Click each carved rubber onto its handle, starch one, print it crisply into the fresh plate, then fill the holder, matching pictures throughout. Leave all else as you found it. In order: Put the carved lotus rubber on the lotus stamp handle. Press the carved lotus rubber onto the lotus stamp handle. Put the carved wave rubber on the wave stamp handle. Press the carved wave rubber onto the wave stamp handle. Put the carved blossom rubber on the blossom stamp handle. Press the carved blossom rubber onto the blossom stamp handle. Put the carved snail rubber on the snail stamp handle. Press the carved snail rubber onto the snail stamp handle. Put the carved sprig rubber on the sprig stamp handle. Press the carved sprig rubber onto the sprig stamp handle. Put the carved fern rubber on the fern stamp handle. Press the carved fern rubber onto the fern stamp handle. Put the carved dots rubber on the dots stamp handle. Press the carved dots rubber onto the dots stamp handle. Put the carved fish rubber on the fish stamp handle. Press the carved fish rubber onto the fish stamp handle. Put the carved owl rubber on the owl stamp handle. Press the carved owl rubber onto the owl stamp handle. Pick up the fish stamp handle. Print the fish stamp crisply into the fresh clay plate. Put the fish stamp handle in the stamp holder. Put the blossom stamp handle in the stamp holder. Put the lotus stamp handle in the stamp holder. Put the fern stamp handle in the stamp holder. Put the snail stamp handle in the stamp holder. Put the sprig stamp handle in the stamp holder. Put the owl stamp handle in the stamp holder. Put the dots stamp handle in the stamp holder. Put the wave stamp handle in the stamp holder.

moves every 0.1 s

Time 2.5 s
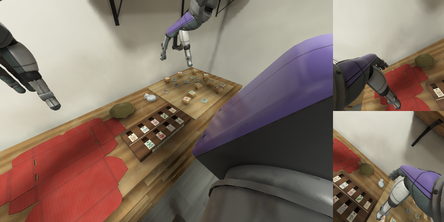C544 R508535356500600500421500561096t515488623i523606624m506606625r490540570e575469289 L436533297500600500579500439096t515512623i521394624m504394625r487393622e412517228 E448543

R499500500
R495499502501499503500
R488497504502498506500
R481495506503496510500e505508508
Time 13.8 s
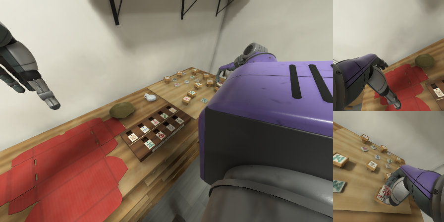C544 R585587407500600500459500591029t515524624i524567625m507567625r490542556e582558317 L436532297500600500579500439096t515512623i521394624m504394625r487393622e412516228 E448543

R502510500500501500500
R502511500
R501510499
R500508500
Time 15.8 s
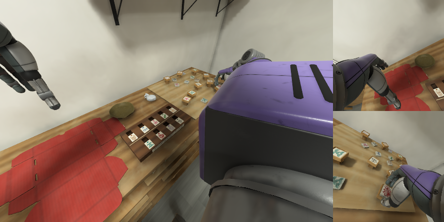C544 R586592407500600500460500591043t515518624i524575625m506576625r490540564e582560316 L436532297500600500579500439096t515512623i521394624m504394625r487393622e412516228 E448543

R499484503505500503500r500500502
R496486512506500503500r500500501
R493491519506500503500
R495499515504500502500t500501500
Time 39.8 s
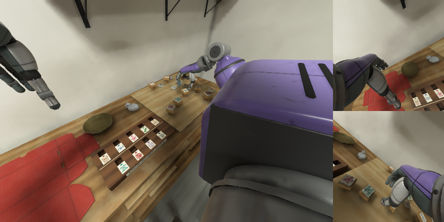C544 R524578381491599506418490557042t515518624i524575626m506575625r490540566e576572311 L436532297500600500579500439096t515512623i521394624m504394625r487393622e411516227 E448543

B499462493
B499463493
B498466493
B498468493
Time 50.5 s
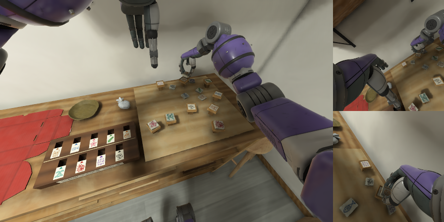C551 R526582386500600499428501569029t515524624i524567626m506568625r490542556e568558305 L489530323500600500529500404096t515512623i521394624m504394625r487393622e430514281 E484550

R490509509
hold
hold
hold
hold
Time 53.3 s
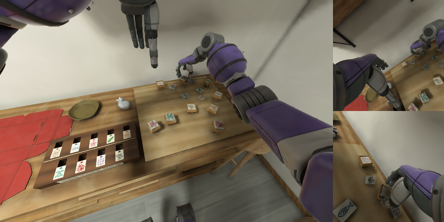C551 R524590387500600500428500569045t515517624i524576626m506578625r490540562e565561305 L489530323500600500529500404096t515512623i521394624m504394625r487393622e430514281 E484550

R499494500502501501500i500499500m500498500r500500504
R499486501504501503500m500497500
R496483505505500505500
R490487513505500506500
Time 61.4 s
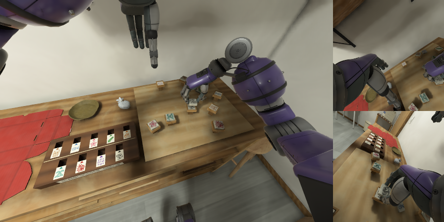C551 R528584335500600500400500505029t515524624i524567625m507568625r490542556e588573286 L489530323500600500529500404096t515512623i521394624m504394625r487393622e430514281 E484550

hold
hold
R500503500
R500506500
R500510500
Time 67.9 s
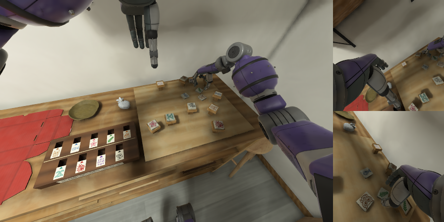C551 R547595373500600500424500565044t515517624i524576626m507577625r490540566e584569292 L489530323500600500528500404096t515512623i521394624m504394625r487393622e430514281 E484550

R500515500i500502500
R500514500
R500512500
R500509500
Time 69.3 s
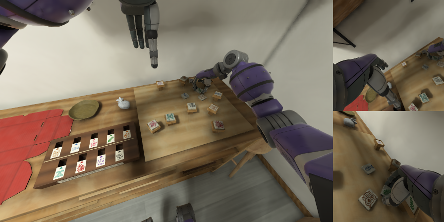C551 R547601373500600500424500565032t515522624i524570626m506570625r490540566e584571291 L489530323500600500528500404096t515512623i521394624m504394625r487393622e430514281 E484550

Rt500499500i500494500m500499500
Rt500502499i499497499m500498499
Rt501511498i499495498m500495498r500500498
Rt502520496i499493498m499492497r500500497
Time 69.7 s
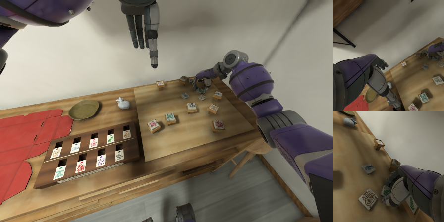C551 R547601373500600500424500565031t515522624i524567625m507568625r490540566e584571291 L489530323500600500528500404096t515512623i521394624m504394625r487393622e430514281 E484550

R500498500t502521495i499491498m499491497r500500497
R500488500i499490498r500500497
R500475501500502500500m500490497r500500497
R504463504500507500500r500500497
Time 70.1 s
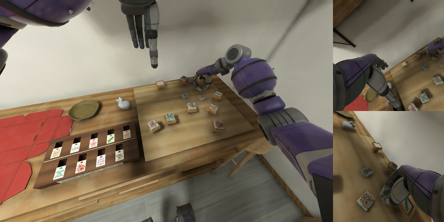C551 R547594374500600500426500567029t515524624i524568626m506567625r490540561e584569292 L489530323500600500529500404096t515512623i521394624m504394625r487393622e430514281 E484550

R509460508500513500500r500501497
R515468513500521500500
R519482517500527500500i498490497r500501497
R519491518500528500500
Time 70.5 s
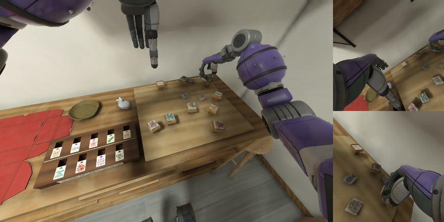C551 R552584378500600500445500584029t515524624i524567626m507567625r490541558e585565294 L489530323500600500529500404096t515512623i521394624m504394625r487393622e430514281 E484550

R519493517500527500500
R514501512500520500500t501520495r500501499
R509507508500514499500
R504507504500507499500
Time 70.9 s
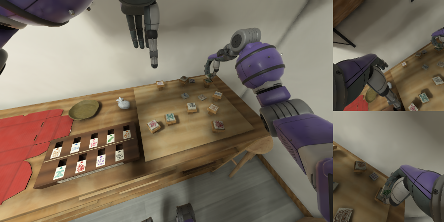C551 R558583384500600499473501596029t515524624i523567625m506567625r490542556e584564295 L489530323500600500528500404096t515512623i521394624m504394625r487393622e430514281 E484550

hold
hold
R500500500
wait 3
R500503500500501500500
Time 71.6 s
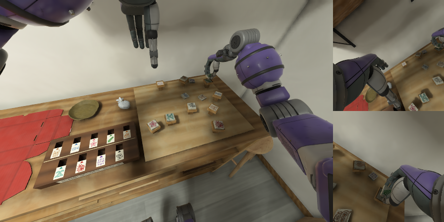C551 R559584384500600500475500597029t515524624i523567625m506567625r490542556e584564295 L489530323500600500528500404096t515512623i521394624m504394625r487393622e430514281 E484550

R500506500
R500509499500501500500
R501511499
R500511499
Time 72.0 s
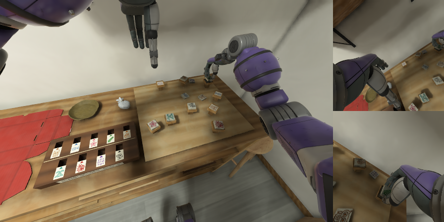C551 R559588384500600500477500597029t515524624i523567625m506567625r490542556e584566294 L489530323500600500528500404096t515512623i521394624m504394625r487393622e430514281 E484550

R500508500
R500506500
R500505500
hold
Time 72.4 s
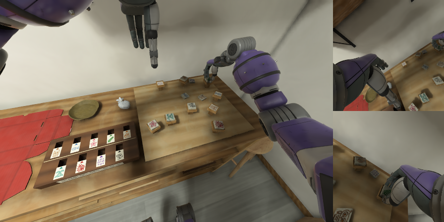C551 R559590384500600500477500597029t515524624i523567625m506567625r490542556e584567294 L489530323500600500529500404096t515512623i521394624m504394625r487393622e430514281 E484550

hold
Rt501510498i500495499m500495499
Rt500501500i500500501m500500501
Rt500499500i500501500m500501500
Rt500499500i500502500m500502500
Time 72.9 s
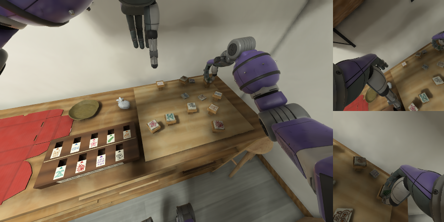C551 R559590384500600500477500597031t515522624i524568626m506568625r490542556e584567294 L489530323500600500528500404096t515512623i521394624m504394625r487393622e430514281 E484550

Rt500498500i500502499m500503500
Rt500498500i500503500m500503501
Rt500495500i500506500m500507501r500499504
Rt500497500i500505500m500508501r500498506
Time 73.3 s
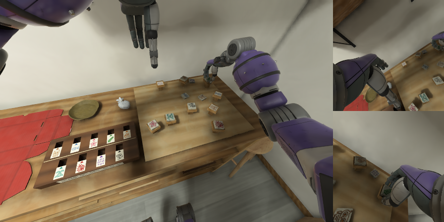C551 R559590384500600500477500597036t514520624i524571626m506570625r490542556e584567294 L489530323500600500529500404096t515512623i521394624m504394625r487393622e430514281 E484550

R500501500t500499500m500506500r500498506
Rm500501500r500499505
R500494500502500501500r500500504
R500487501505501502500m500498500
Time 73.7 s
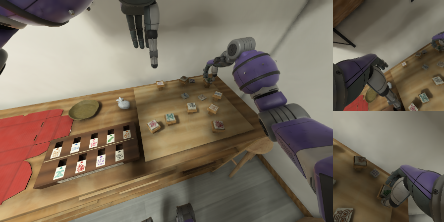C551 R559589384500600501477499597043t514518624i524575625m506576626r490540564e584567293 L489530323500600500529500404096t515512623i521394624m504394625r487393622e430514281 E484550

R500484508506501502500
R500488518507500502500r500500501
R499495520505500501500
R499502512503500500500
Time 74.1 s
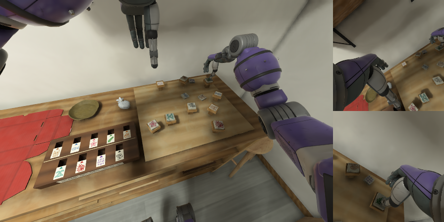C551 R559585390497600509477491597042t514518624i524575625m506575626r490540566e583566295 L489530323500600500529500404096t515512623i521394624m504394625r487393622e430514281 E484550

R499508503
R501514499
R501515499
R501520499t501500500
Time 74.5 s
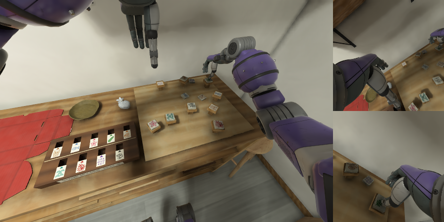C550 R559586391497599511477489597041t515519624i524575625m506575626r490540566e582567295 L489530323500600500528500404096t515512623i521394624m504394625r487393622e430514282 E484550

R500522499
hold
Rt500497502
R500520501t500496502
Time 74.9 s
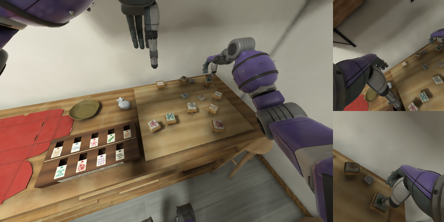C550 R559587391497599510478489597039t515522623i524575625m506575626r490540566e582567295 L489530323500600500528500404096t515512623i521394624m504394625r487393622e430514282 E484550

Rt500495502
Rt500494502
R500514500
R500503500t500493502
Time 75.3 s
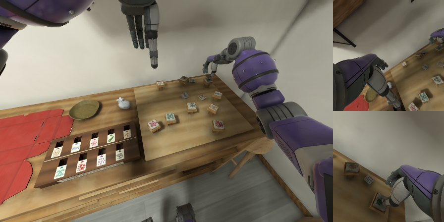C550 R559587391498600509477490597039t515521624i524575625m506575626r490540566e582566295 L489530323500600500529500404096t515512623i521394624m504394625r487393622e430514282 E484550

R500492501
R500482501t500493501
R497480501501501500500t500499500
R491488502500502500500t500503499
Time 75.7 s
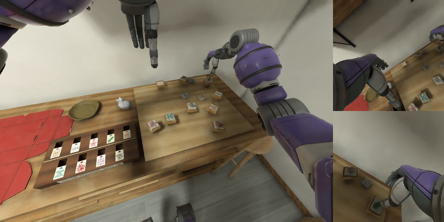C551 R558581391498600510478490597046t515515625i524575625m506575626r490540566e582564296 L489530323500600500529500404096t515512623i521394624m504394625r487393622e430514281 E484550

R481502506497505500500
R472514510496507500500
R466520512495509499500
R466521511495509499500
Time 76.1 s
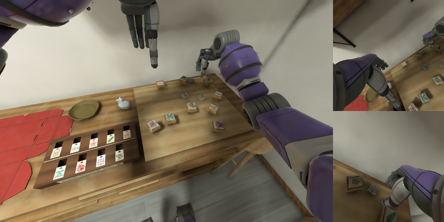C551 R546586394499600503489497599043t515518624i524575625m506575626r490540566e573564301 L489530323500600500529500404096t515512623i521394624m504394625r487393622e430514281 E484550

R473520509496507499500
R482521506498505499500
R491516503499503500500
R497509501
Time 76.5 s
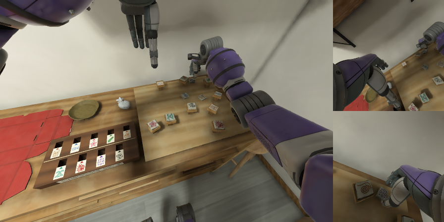C551 R540594396500600500495500600043t515518624i524575625m506575626r490540566e564564303 L489530323500600500528500404096t515512623i521394624m504394625r487393622e430514281 E484550

hold
hold
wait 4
R500506501500501500500t500498500i500502500m500502500
R500511501500502500500
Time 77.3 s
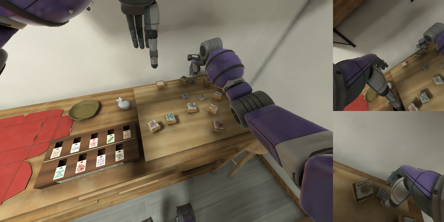C551 R540595397499600500496500600044t515517624i524576625m506576626r490540566e564564303 L489530323500600500529500404096t515512623i521394624m504394625r487393622e430514281 E484550

R499514501t500499500
R500514501
R500512501
R500509500
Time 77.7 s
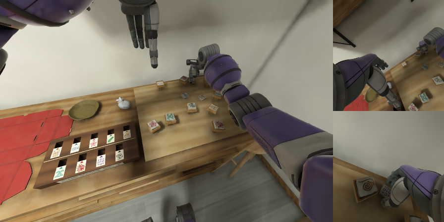C551 R540600397500600500497500600046t515516624i524577625m506577626r490540566e563566303 L489530323500600500529500404096t515512623i521394624m504394625r487393622e430514281 E484550

hold
R500502500
R500501500
hold
Rt500503500i500497500m500497500
Rt500505500i500495500m500495500
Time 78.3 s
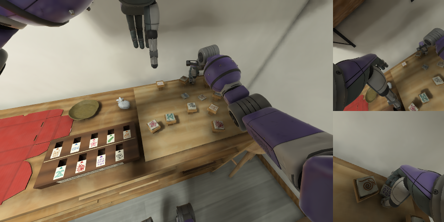C551 R540601397500600500497500600043t515517624i524576625m506576625r490540566e563566303 L489530323500600500529500404096t515512623i521394624m504394625r487393622e430514281 E484550

R500501500500501499500t500505500i500495500m500495500
Rt500505500i500495500m500495500
R500501500500500500500t500505500i500495500m500495500
Rt500505500i500495500m500495500
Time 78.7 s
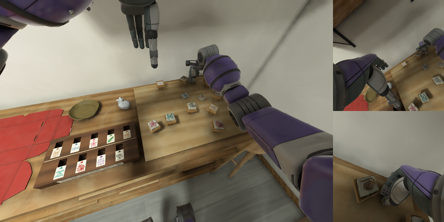C551 R540601397500600500497500600033t515521625i524569626m506569625r490540566e563566303 L489530323500600500528500404096t515512623i521394624m504394625r487393622e430514281 E484550

Rt500505500i500495500m500495500
Rt500502500i500499500m500499500
Rt501509498i499497499m500497499r500500499
Rt501517496i499493498m500494497r500500497
Rt502522494i499490497m499491496
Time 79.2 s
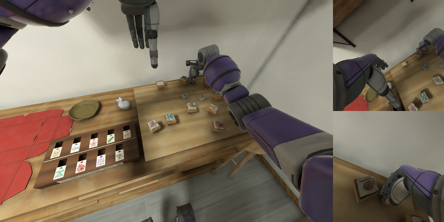C551 R540601397500600500497500600030t515523625i524568625m507568625r490540565e563566303 L489530323500600500528500404096t515512623i521394624m504394625r487393622e430514281 E484550

Rr500500497
Rt502521494i499489497m499490496r500500497 L498501501500501499500
Rm500490497 L494502503498502498500
Rr500500497 L486504506497503495500e489515498
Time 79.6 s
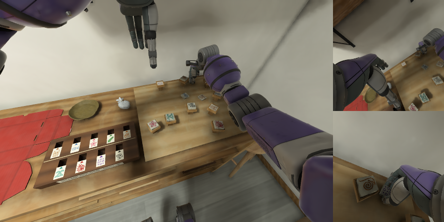C551 R540601397500600500497500600029t515524624i524567625m506567625r490540561e563566303 L488530323502600499527499404096t515512623i521394624m504394625r487393622e428515281 E484550

L478507509496505493500e482525496
Rr500501497 L469511511496506491500e477533493
L459514513496507490500e472539488
L448519513497507490500e467544481
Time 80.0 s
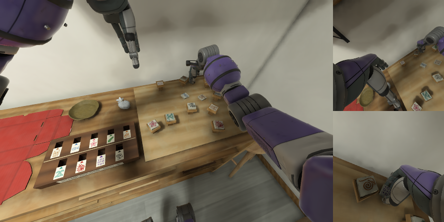C551 R540601397500600500497500600029t515524624i524567625m507567625r490541558e563566303 L476534327514599493518490402096t515512623i521394624m504394625r487393622e419528278 E484550

Rr500501498 L437525512499506490500e466548475
L426530509501505491500e465550467
L417535503503503494500e466548460
L412538496504501498500e468543455
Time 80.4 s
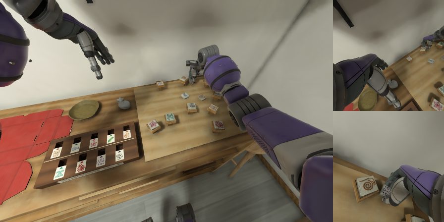C551 R540601397500600500497500600029t515524624i524567625m507567625r490542556e563566302 L447546331525596492510489401096t515512623i521394624m504394625r487393622e405548265 E484550

L410539488504500502500e471537451
L410537480504499505500e474530448
L413533473504499508500e477523448
L420528469503499511500e481516451
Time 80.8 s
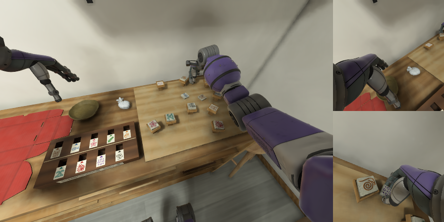C551 R540601397500600500497500600029t515524624i524567625m507567625r490542556e563566303 L410561323521598498511496401096t515512623i521394624m504394625r487393622e394561244 E484550

L430522469502499512500e485510457
L442515471501500512500e489505465
L455510475500500511500e491502471
L468506481499500508500e494500479
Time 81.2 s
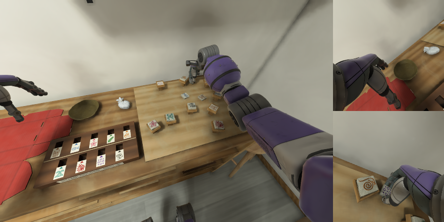C551 R540601397500600500497500600029t515524624i524567625m507567625r490542556e563566303 L384568311505600501512500401096t515512623i521394624m504394625r487393622e389564228 E484550

L482503489499500505500
L493501496
hold
L500500500
hold
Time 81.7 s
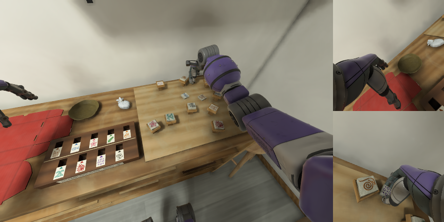C551 R540601397500600500497500600029t515524624i524567625m507567625r490542556e563566303 L379569308500600500512500401096t515512623i521394624m504394625r487393622e388563225 E484550

R500499500
R500490500
R499478500
R497463500
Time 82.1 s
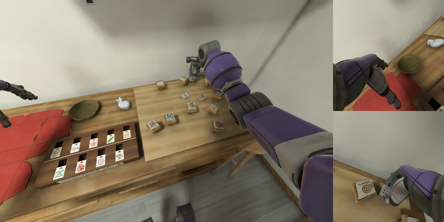C551 R539595397500600500497500600029t515524624i524567625m507567625r490542556e563565303 L379569308500600500512500401096t515512623i521394624m504394625r487393622e388563225 E484550

R492456498500499500500
R476464491500497500500
R457479484499495500500
R446493480499493500500
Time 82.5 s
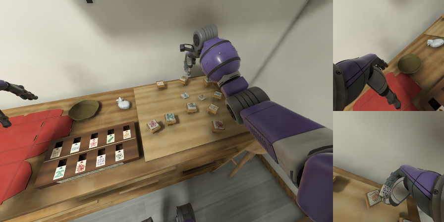C551 R530583393500600500493500600029t515524624i524567625m507567625r490542556e560562305 L379569308500600500512500401096t515512623i521394624m504394625r487393622e388563225 E484550

R444496479500493500500
R445498479500493500500
R444497479500493500500 L500500500
R448498480500494500500
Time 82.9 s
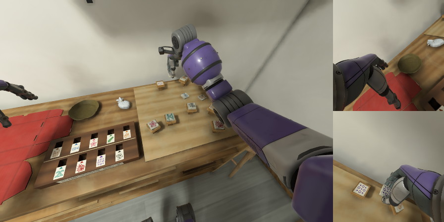C551 R507582385500600500483500599029t515524624i524567625m507567625r490542556e551565305 L379569308500600500512500401096t515512623i521394624m504394625r487393622e388563225 E484550

R454498482500495500500
R464504486499496500500
R477508492499497500500
R488508496500498501500
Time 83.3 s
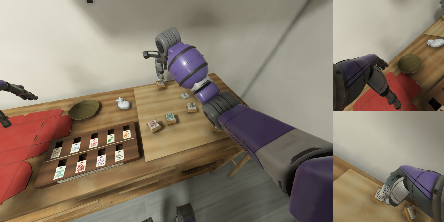C551 R491583379501600499477501597029t515524624i524567625m507567625r490542556e543566304 L379569308500600500512500401096t515512623i521394624m504394625r487393622e388563225 E484550

R496504498500499501500
hold
hold
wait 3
R501503500
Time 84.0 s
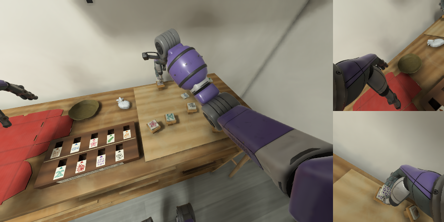C551 R491584378500600499477500597029t515524624i524567625m507567625r490542556e542566304 L379569308500600500512500401096t515512623i521394624m504394625r487393622e388563225 E484550

R501506500
R500509500
R500510500
R500509500
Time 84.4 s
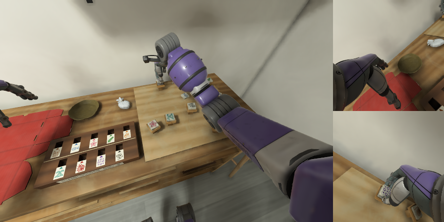C551 R491587378500600499477500597029t515524624i524567625m507567625r490542556e543568303 L379569308500600500512500401096t515512623i521394624m504394625r487393622e388563225 E484550

R500508500
R500506500
R500505500
hold
